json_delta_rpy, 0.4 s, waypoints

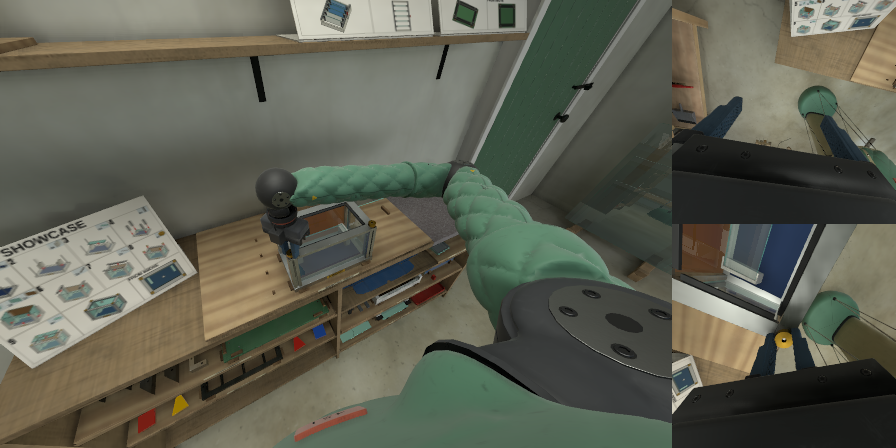R 543 -103 1051, 0 0 -100, -79 -62 0, 22. L 496 602 1434, 0 0 -100, 0 -100 0, 110. Base. Head -27 43. Camera 134 -33 1534, 64 -33 -69, -45 -89 1

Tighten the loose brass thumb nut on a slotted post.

{"right": {"position": {"x": -0.3, "y": 0.4, "z": -0.2}, "rotation": {"roll": -0.1, "pitch": 0.0, "yaw": -12.1}, "grip": 0.31}, "left": {"position": {"x": -0.1, "y": -0.3, "z": 0.1}}, "head": {"pan": 0.1, "tilt": 0.0}}
